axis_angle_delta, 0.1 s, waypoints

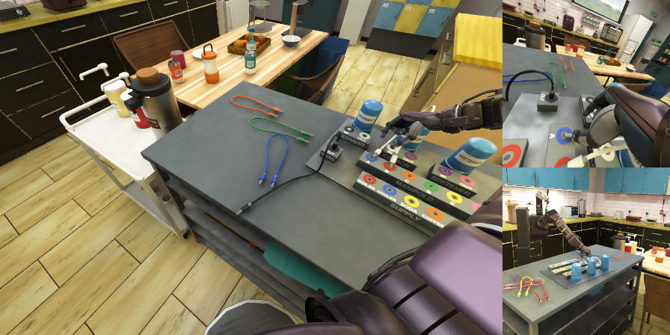R 390 -537 106, 9 40 -91, 100 -1 9, 16, tips 13 19 104, 12 60 105, 6 37 62, -8 34 55, -18 32 50. Base. Head -20 50. Camera 123 -30 487, 61 -22 -76, -34 -94 0

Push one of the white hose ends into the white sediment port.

position: 0.4 -0.4 0.1; rotation: -0.52 -0.14 0.84 12.8; gripper: 1.6; thumb: 0.0 0.0 0.0; index: 0.1 0.0 0.0; middle: 0.0 0.0 -0.1; ring: 0.0 0.0 0.0; little: 0.0 0.0 0.0
base: 0.0 0.0 0.0
